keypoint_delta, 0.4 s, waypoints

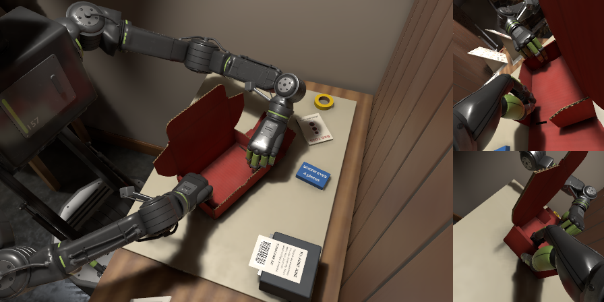R -111 849 457, 8 98 16, 45 -18 88, 3, tips 18 43 123, 22 63 125, 6 58 124, -10 43 55, -22 42 51. L 49 839 553, -12 97 -20, 50 24 83, 0, tips 15 -42 124, 24 -51 125, 5 -48 124, -10 -41 60, -22 -40 54. Base. Camera 895, -3 81 58, 100 3 0

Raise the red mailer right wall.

R500513501495499503491501496t501527487i499486495m500489495r500500502l500500500 L491500551500500499500500499t499498499i499502499m500499500r499499499l500500500 B500500500
